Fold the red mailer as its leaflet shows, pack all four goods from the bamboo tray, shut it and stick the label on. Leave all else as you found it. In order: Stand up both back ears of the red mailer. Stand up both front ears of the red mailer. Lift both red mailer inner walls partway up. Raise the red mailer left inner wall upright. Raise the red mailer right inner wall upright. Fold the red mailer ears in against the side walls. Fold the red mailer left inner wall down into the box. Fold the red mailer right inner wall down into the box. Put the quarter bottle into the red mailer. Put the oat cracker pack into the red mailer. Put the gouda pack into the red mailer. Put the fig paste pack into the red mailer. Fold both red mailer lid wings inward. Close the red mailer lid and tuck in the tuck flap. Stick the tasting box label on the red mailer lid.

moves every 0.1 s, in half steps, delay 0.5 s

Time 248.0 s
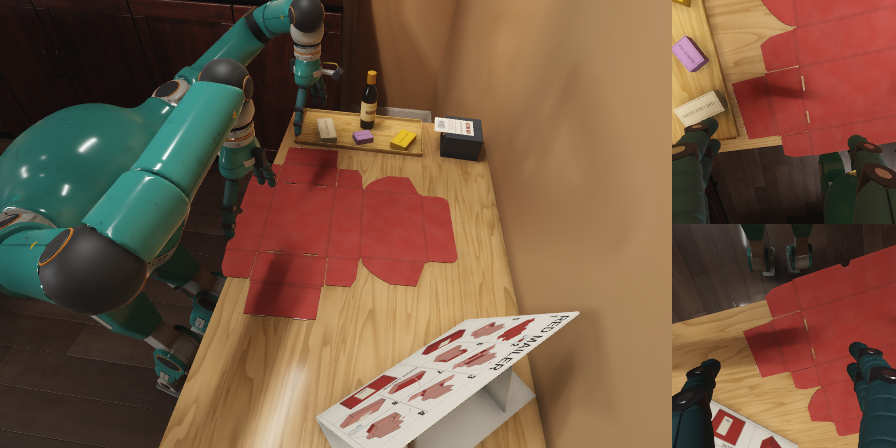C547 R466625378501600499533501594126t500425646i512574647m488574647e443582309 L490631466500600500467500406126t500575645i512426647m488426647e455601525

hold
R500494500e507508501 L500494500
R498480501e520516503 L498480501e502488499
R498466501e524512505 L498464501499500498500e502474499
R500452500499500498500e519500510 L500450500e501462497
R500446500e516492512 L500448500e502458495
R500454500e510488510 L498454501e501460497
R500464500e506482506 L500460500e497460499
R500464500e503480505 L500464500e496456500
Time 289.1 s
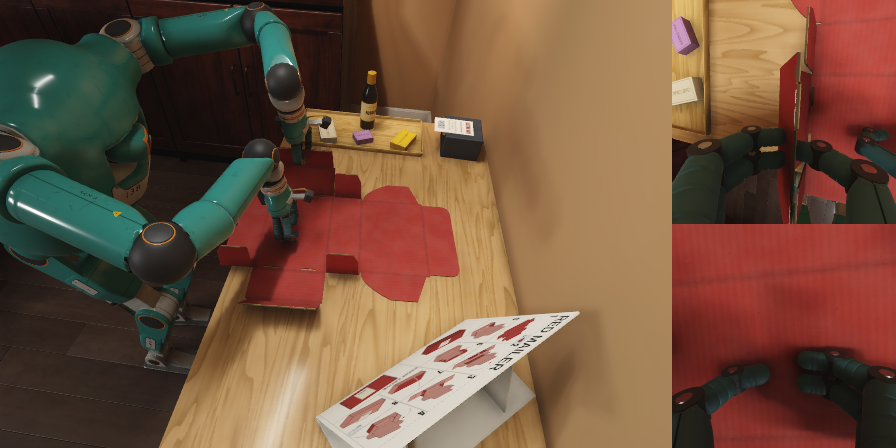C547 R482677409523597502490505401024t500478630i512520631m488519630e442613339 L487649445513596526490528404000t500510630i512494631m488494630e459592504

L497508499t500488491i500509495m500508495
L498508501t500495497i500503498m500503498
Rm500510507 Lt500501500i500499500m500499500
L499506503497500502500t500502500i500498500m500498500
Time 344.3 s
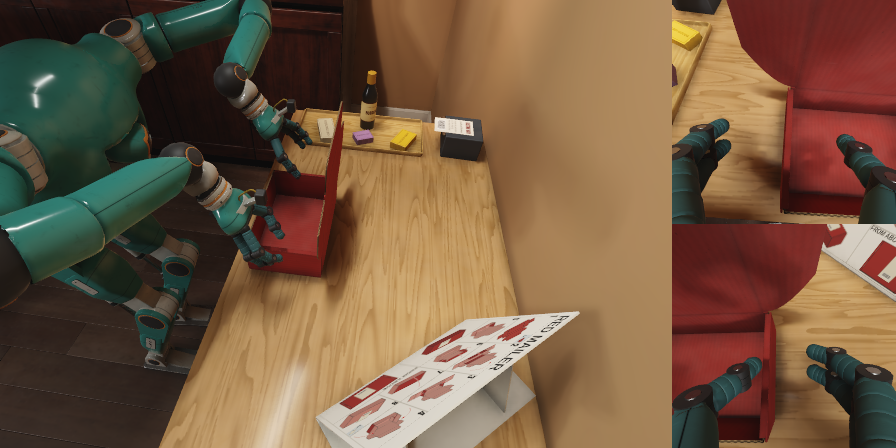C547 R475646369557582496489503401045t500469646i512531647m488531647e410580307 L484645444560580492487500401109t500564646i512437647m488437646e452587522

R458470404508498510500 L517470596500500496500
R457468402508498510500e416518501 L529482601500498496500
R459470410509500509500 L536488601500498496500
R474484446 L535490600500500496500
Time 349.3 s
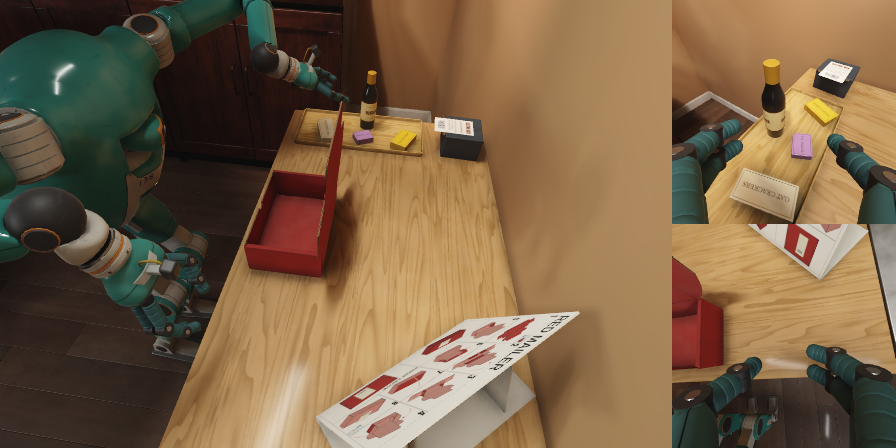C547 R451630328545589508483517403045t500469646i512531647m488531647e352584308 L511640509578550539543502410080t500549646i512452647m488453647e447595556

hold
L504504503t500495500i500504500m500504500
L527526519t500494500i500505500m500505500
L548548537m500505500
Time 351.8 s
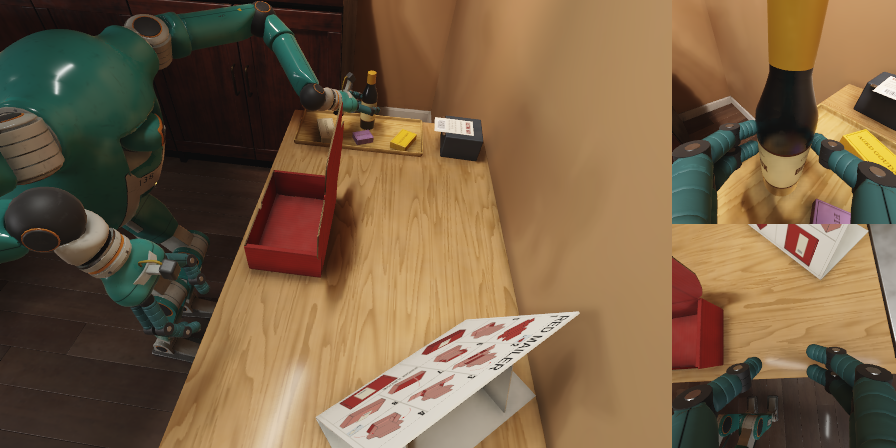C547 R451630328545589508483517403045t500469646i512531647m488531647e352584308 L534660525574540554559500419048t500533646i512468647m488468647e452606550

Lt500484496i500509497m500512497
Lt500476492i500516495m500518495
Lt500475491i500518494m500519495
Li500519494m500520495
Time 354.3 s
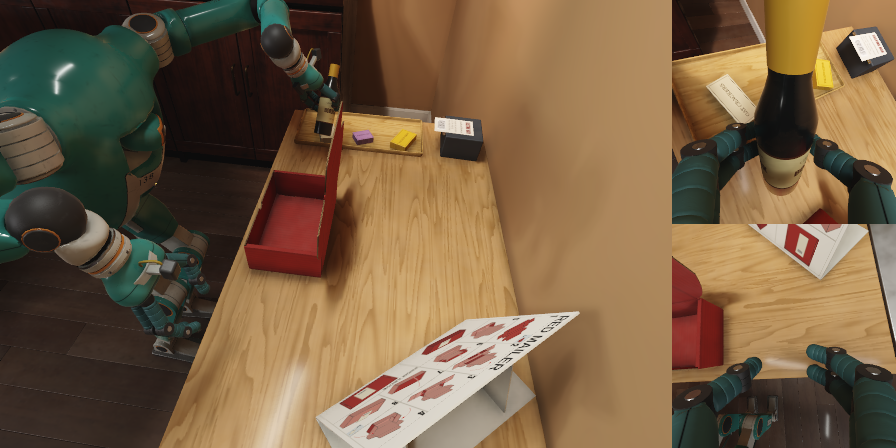C547 R451630328545589508483517403045t500469646i512531647m488531647e352583308 L500638485548584524576473441038t500528645i512474646m488471647e456594544

L480506399468492513500
L486510393470494512500
L493512392473494513500
L495514393475492512500
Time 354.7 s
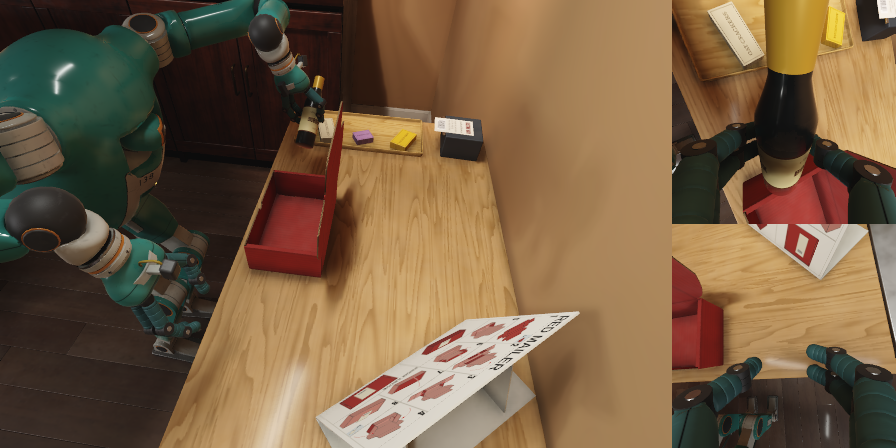C547 R451630328545589508483517403045t500469646i512531647m488531647e352583308 L490637467538593505583469454038t500528645i512474646m488471647e459596539

L495514395474492510500
L495514395472492511500
L495514395472492511500
L494514394472494511500
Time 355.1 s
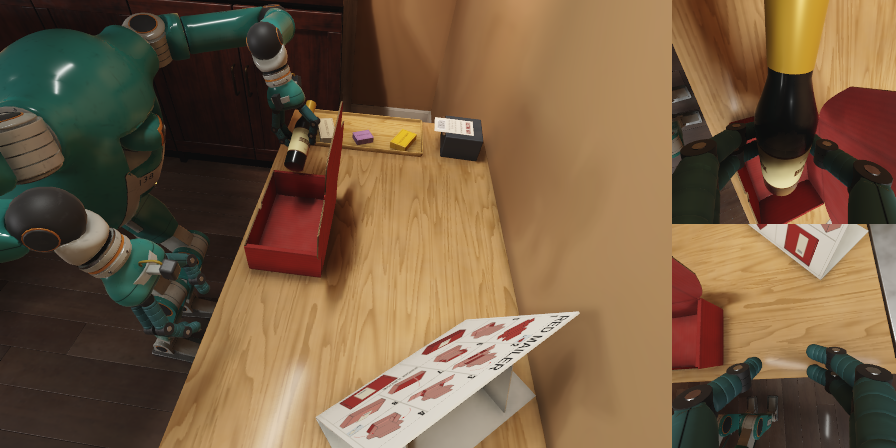C547 R451630328545589508483517403045t500469646i512531647m488531647e352583308 L486639444528595485589468466038t500528645i512474646m488471647e465600527

L495512400475494509500
L497506437484496504500
L498502480494498501500
hold
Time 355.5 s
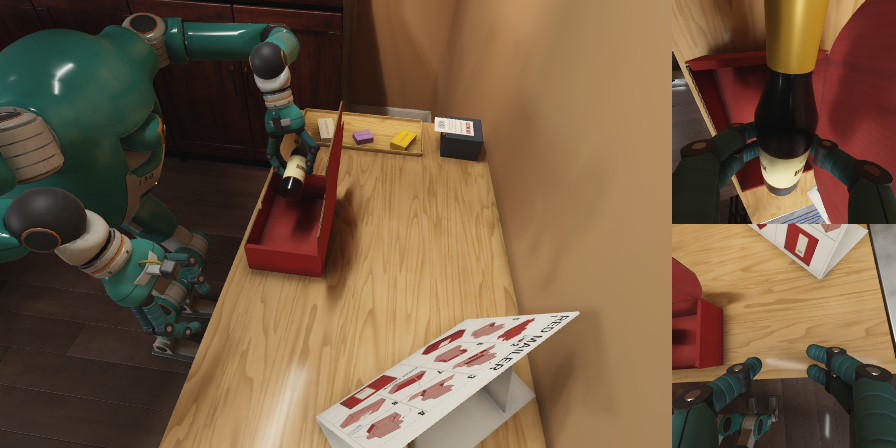C547 R451630328545589508483517403045t500469646i512531647m488531647e352583308 L484642421521593469593471478038t500528645i512474646m488471647e468607513

hold
hold
hold
L508536498
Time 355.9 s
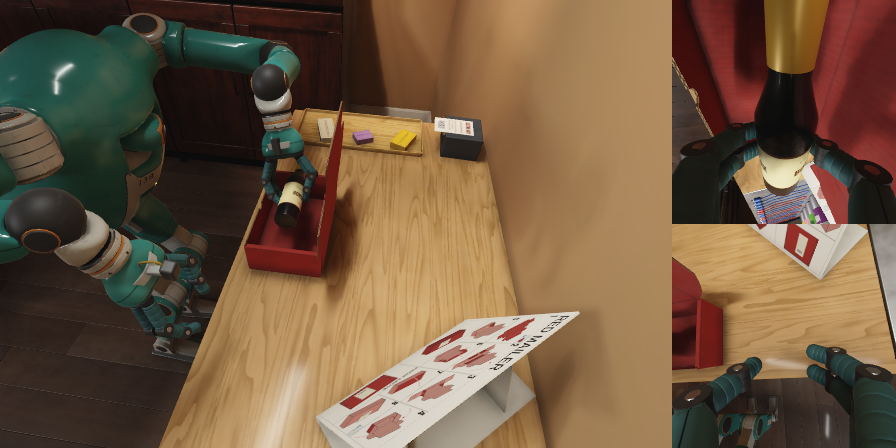C547 R451630327545589508483517403045t500469646i512531647m488531647e352583308 L483645403517588457595474485038t500528645i512474646m488471647e469613501

L515576494
L518594492
L517584493
L511568496
L508548498e496518500
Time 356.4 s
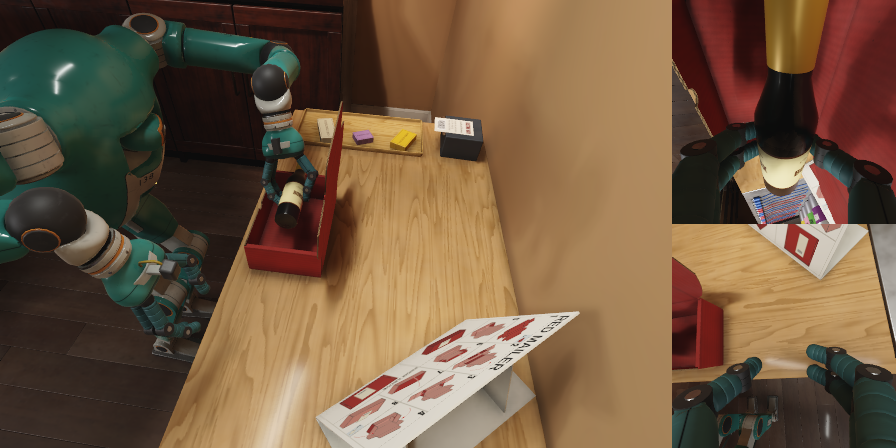C547 R451630328545589508483517403045t500469646i512531647m488531647e352583308 L483645403517588456595474485038t500528645i512474646m488471647e468613501

L506536499
L506528499
L502516499
hold
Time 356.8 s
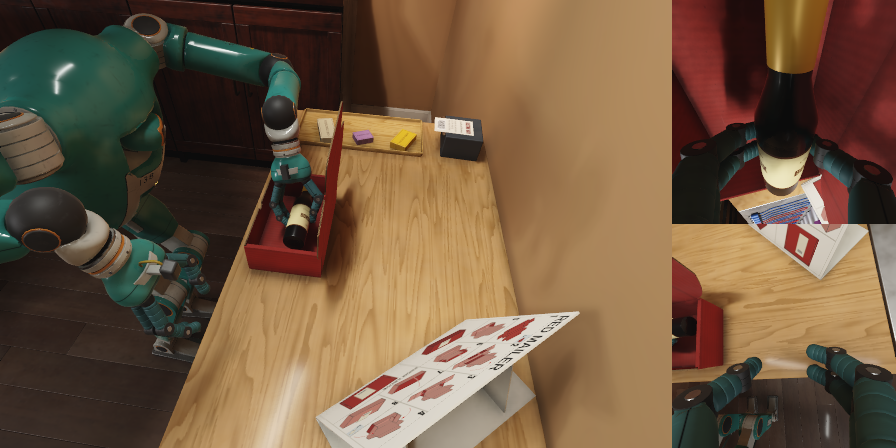C547 R451630328545589508483517403045t500469646i512531647m488531647e352583308 L487662402517588456595474485038t500528645i512474646m488471647e467623501

hold
hold
L501500502t500488497i500510498m500511498
Lt500501500i500501500m500501500
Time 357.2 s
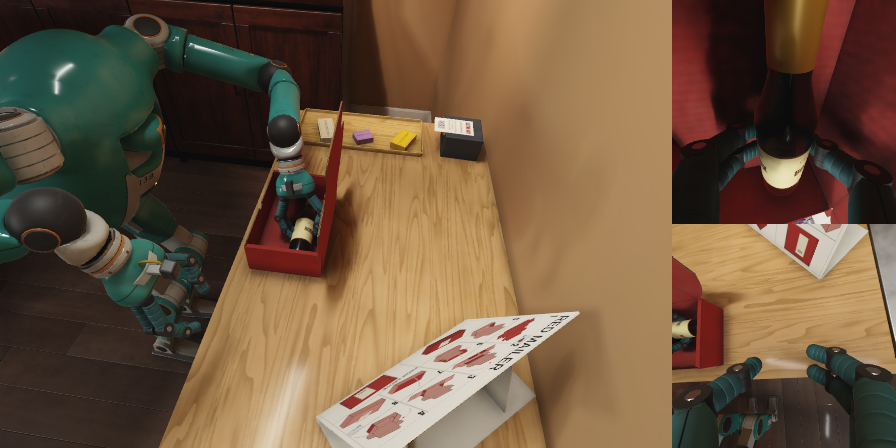C547 R451630328545589508483517403045t500469646i512531647m488531647e352583308 L488672401517588456595474485038t500528645i512474646m488471647e466627501

Lt500501500i500499500m500499500
Lt500502500i500497500m500497500
Lt500502500i500496500m500496500
Lt500507500i500490500m500492500
Lt500511499i500484500m500492499
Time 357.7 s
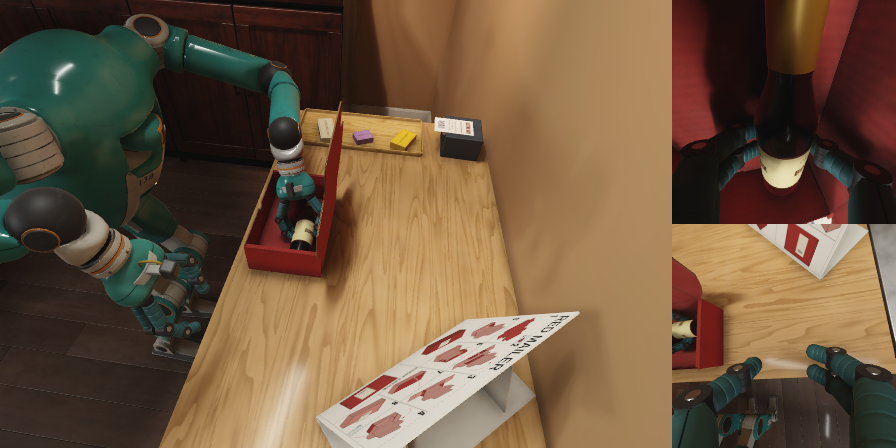C547 R451630328545589508483517403045t500469646i512531647m488531647e352583308 L488672401517588456595474485039t500528645i512474646m488471647e466627501

Lt500511499i500483500
Lt500510499i500484500m500497500
Li500486500
Li500487501
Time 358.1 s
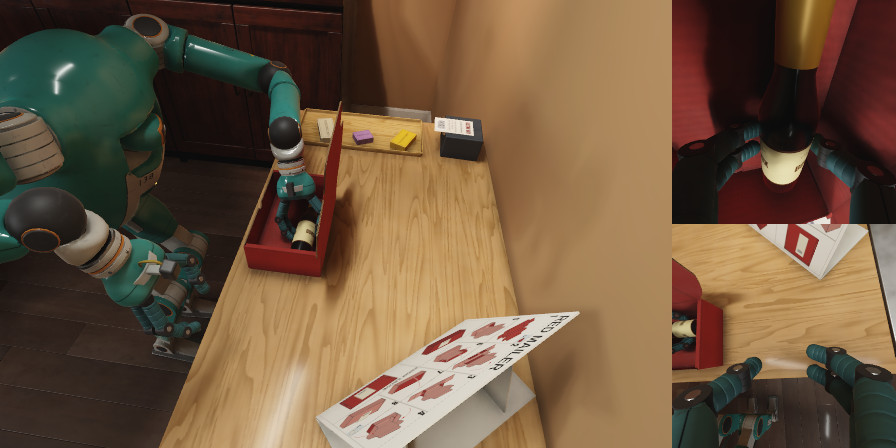C547 R451630328545589508483517403045t500469646i512531647m488531647e352583308 L489672402517588456595474485046t500533646i512472646m488467647e466627501

L500506500t500502500i500487501
Lt500501500i500493501m500501500
Lt500495500i500501501m500503499
L497494504t500491500i500504501m500506499
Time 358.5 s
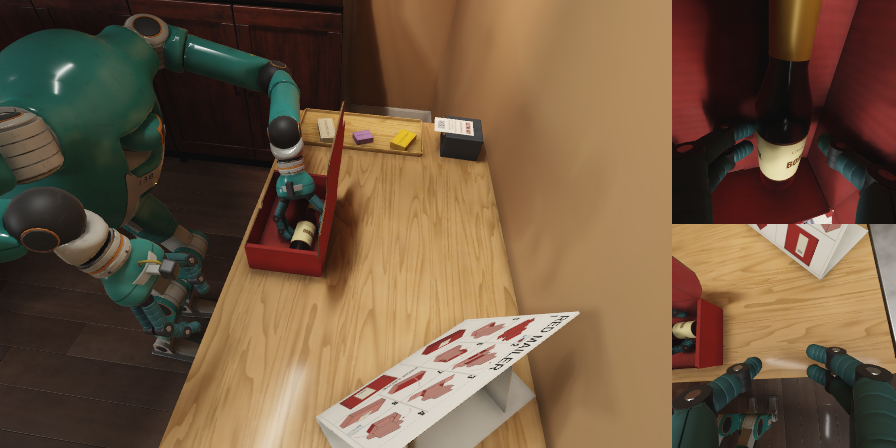C547 R451630328545589508483517403045t500469646i512531647m488531647e352583308 L488672402518588456595474485065t500543645i512463645m488460646e466627501

L492470511
L487442518t500500501i500498501m500497501
L482424526
L483418535500502500500
L483412548502504499500m500498500
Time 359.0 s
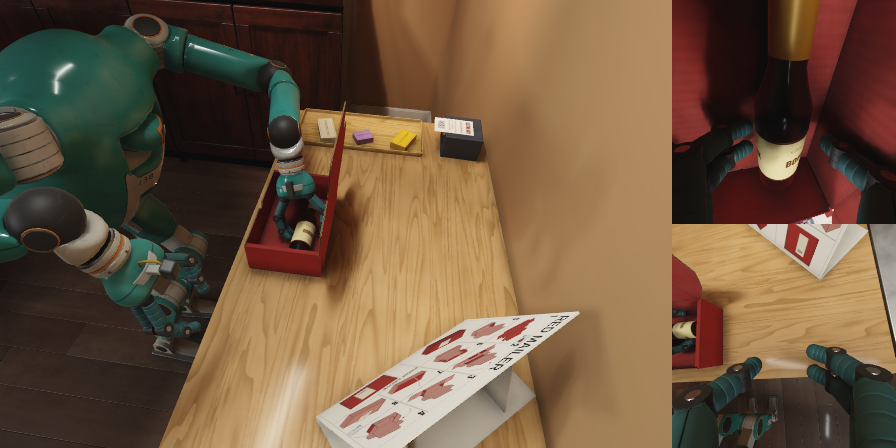C547 R451630328545589508483517403045t500469646i512531647m488531647e352583308 L488671402517588456595474485066t500544645i512461645m488461647e466627501

L486426565506512499500
L494450584511522499500
L501474593514528497500
L506490597516532496500
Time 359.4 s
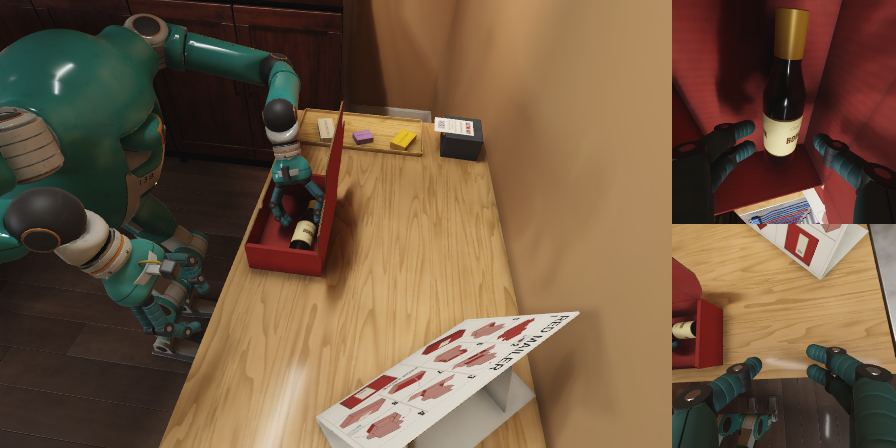C547 R451630328545589508483517403045t500469646i512531647m488531647e352583308 L485659406517588456595474485062t500540646i512461647m488461647e467619506

L505498596516534496500
L507498595516534496500
L507498595518534495500
L507498595517534493500
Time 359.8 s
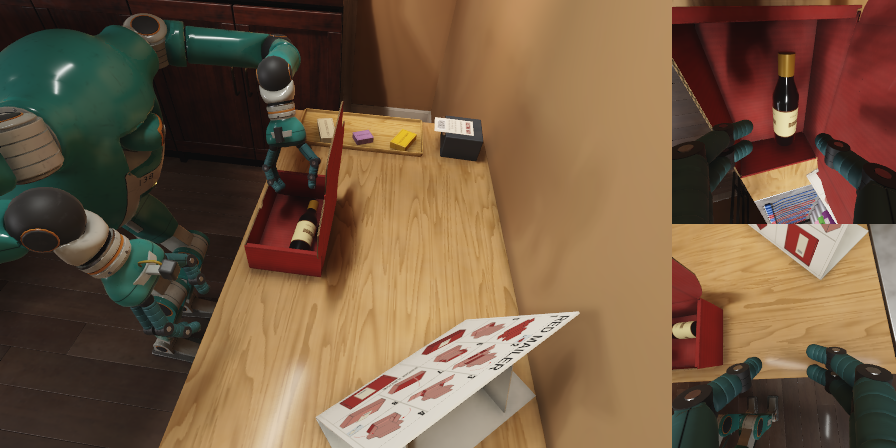C547 R451630328545589508483518403045t500469646i512531647m488531647e352583308 L483646419515590458593473476063t500541646i512461647m488460647e467613515

L508500596518534495500
L508502596518534495500
L510502597516534496500
L515506601516534496500
